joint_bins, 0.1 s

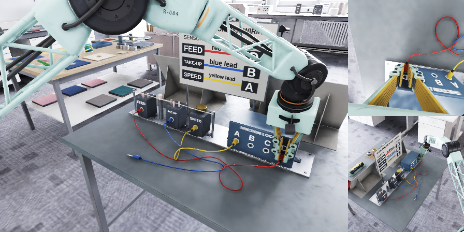R joints 41 52 66 13 50 -49, 868 -638 78, 28 0 -96, -2 100 -1, 13. Torso joints 52. Camera 148 -687 582, 71 51 -48, 57 -82 -2

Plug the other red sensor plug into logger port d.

128 128 128 128 128 128 41 128
